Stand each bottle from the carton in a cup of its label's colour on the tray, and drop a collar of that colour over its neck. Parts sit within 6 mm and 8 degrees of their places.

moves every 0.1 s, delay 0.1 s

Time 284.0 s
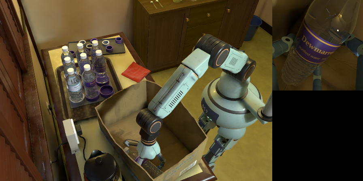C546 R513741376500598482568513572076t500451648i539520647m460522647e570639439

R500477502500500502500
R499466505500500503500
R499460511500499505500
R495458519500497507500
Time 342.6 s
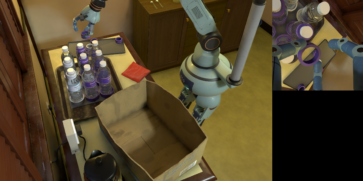C546 R432677526448586497451473583049t500468647i527516646m470518646e551620539

R511497451500492500500
R513500450500492500500
R514504450499492500500
R514508453499492500500
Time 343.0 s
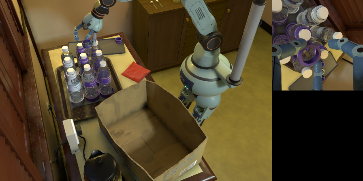C546 R437676507449585492443473577049t500468647i527516646m470517646e554619533

R512511458500492499500
R510511465500493499500
R506507479
R502502494499498500500
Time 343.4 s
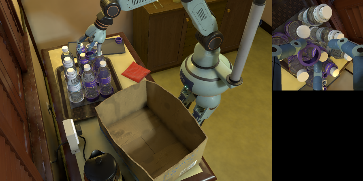C546 R442680488451586486434474571049t500468647i527516646m470517646e555619528

hold
R500500501
R499501498
R495503490
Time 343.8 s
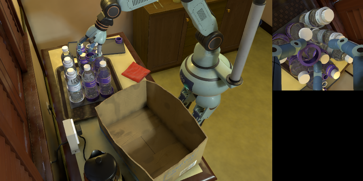C546 R443681486451586484433474570048t500468647i527516646m470517646e555619528

R491507482
R490513481
R491518484
R495521492500500500500
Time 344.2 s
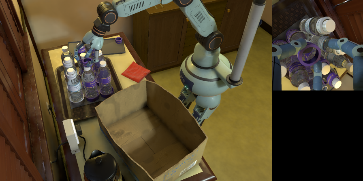C546 R440684480451586484433474570048t500468647i527516646m470517646e551623524

R499522498
R500519500
R500516500
R500510500t500501499m503498499
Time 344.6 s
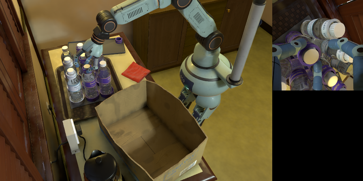C546 R439694478451586484433474570048t500468647i527516646m470517646e548625523

hold
hold
hold
Rm501498500
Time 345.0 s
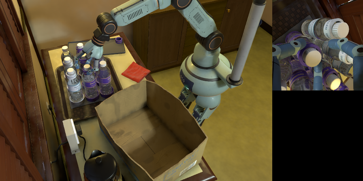C546 R439695478451586484433474570048t500467646i527516646m471518646e548625522

Rt500501500m500499500
Rt500499500i501501500m499501500
Rt500497500i503502500m497502500
Rt500494500i505503500m495502500
Rt500492500i507504500m493503500
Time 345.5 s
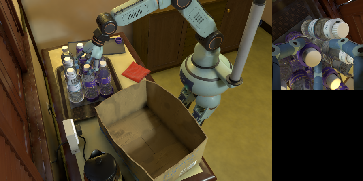C546 R439695478451586484433474570053t500466646i528517646m469519646e548625522

Ri507503501m496501500
hold
hold
Ri501501500
hold
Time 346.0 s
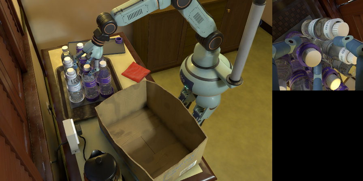C546 R439695478451586484433474570066t500458646i536521646m465521646e548625522

Rm499500500
hold
R501497501500501500500
R505485504499502500500
R511472509498504500500
R514469523499507499500
R513473536499508499500
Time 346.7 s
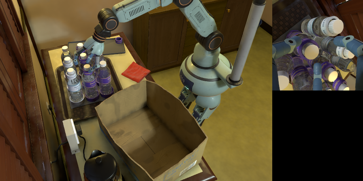C546 R440691479451586485434475571066t500458646i536521646m464521646e551622524

R510482545499508499500
R508488550500508499500
R507494551500508498500
R507497550500509498500
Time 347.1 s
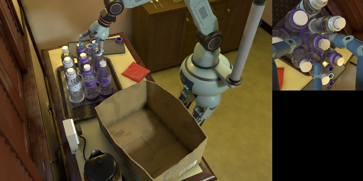C546 R445680499450586490444477580067t500458646i536521646m464521646e560616532

R506500551501509499500
R507503550501508499500
R508505550501508499500
R508507551501508499500
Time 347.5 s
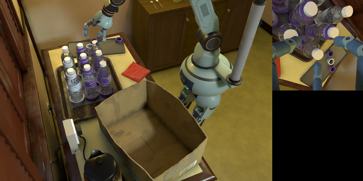C546 R448680519450587495453478585067t500458646i536521646m464521646e565612538

R508510550501508499500
R508512549501508500500
R508515547502508500500
R509517547502509500500
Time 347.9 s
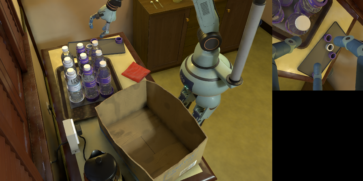C546 R451683541451587501463478590067t500458646i536521646m464521646e568611543

R510520546501509500500
R510522546501508500500
R510524545502508500500
R511525543502508500500
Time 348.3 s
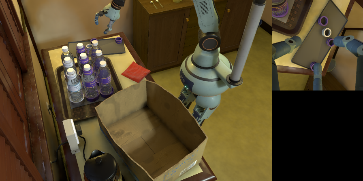C546 R456693565452587509476477594067t500458646i536521646m464521646e568610547

R512526542501508501500
R513527541501508501500
R513529540501508500500
R513532539501508500500
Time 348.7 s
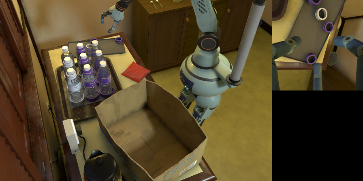C546 R461704584452586516488475596067t500458646i536521646m464521646e566611552

R513533537501508501500
R513534534501508501500
R511534528501507501500
R508531521500506500500
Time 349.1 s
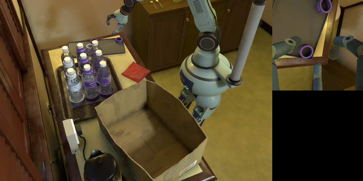C546 R466717598454586522498474597067t500458646i536521646m464521646e561614558

R505519511500503500500
R502506504
hold
hold
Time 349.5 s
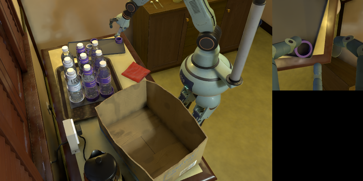C546 R469727606455586525504474597067t500458646i536521646m464521646e557617561

R500510501
R500520502
R500522502
R500520501
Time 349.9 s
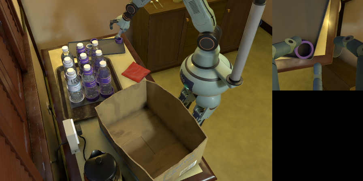C546 R469731607455586525504474597067t500458646i536521646m464521646e555618562

R500517500
R500514500
R500509500
hold
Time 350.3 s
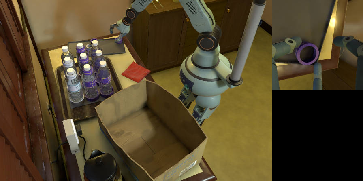C546 R469739607455586525504474597067t500458646i536521646m464521646e551622564

hold
hold
Rt500511500i491494500m510494500
Rt500502500i497498500m503498500
Rt500503500i497498500m503499500
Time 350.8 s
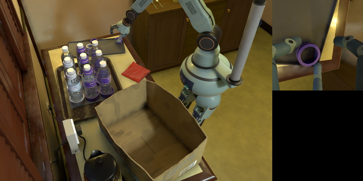C546 R469740607455586525504474597064t500460646i534520646m465520646e551622564

Rt500502500i496498500m501500500
Rt500499500m500500501
Rt500499500
Rt500502500m503498500
